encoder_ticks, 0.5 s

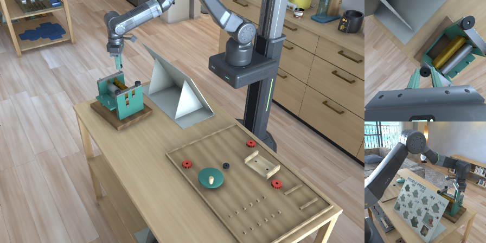R joints 7 54 54 0 72 -152, 695 -142 204, 0 0 -100, 58 82 0, 27. Torso joints 491. Base. Camera 1239 1306 1073, -41 -66 -63, -85 53 0
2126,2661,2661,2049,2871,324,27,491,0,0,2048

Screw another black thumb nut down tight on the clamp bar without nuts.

2128,2665,2664,2053,2857,321,13,491,0,0,2048
